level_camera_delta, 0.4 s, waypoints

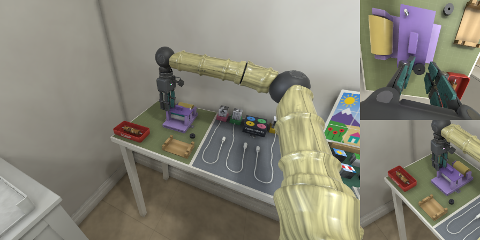R -63 384 705, 0 100 0, -54 0 -84, 35. Base. Head -25 34. Camera 497, 0 56 83, 100 0 0

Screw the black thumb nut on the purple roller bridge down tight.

R500500500500500500465 B500500500 E500500
